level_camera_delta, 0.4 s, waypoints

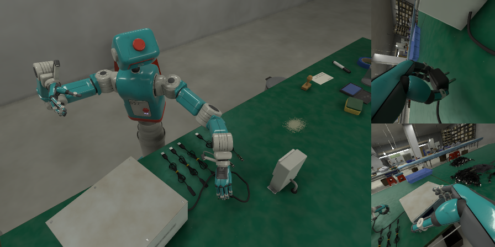R -349 452 560, 90 36 -25, -27 0 -96, 63, tips 10 -8 81, 14 69 82, 3 70 83, -8 70 80, -19 69 68. L 119 686 391, 25 95 -19, 27 12 96, 31, tips 11 -9 82, 13 -50 83, 2 -50 83, -9 -49 81, -18 -46 72. Camera 760, 0 70 72, 100 0 0

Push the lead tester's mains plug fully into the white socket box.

L518474501484470512485t499477494i500513497m501506499r500504499l500500500
